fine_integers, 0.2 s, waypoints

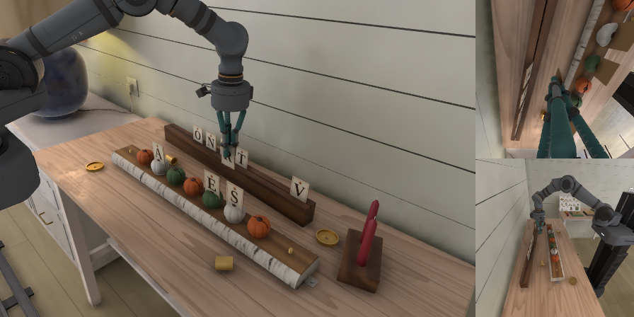R 607 -126 140, 0 1 -100, -55 -84 -1, 7. Base. Camera 21 -674 570, 66 58 -49, 67 -74 3
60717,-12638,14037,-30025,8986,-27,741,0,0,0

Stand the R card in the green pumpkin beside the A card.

57209,-9248,14591,-29910,9415,141,729,-4,-57,-2
